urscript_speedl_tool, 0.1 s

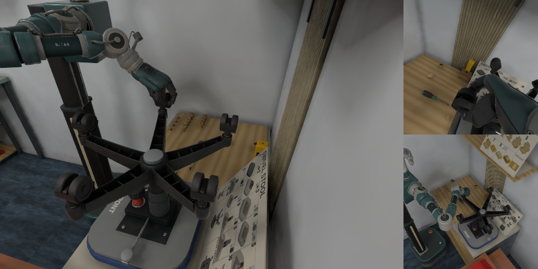R -126 333 691, 7 96 26, 96 0 -27, 40, tips 16 19 124, 24 74 125, 6 74 125, -10 43 56, -22 42 51. Base. Camera 1429, 1 57 82, 100 -2 0

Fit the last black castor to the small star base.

speedl(in_tool([0.000, 0.000, 0.000, 0.00, 0.00, 0.00]), a=5)
rq_move(155)
set_thumb([-0.010, -0.105, 0.025])
set_index([0.006, 0.057, 0.011])
set_middle([-0.001, 0.056, 0.015])
set_ring([0.000, 0.000, 0.000])
set_little([0.000, 0.000, 0.000])
set_base([0.000, 0.000, 0.00])
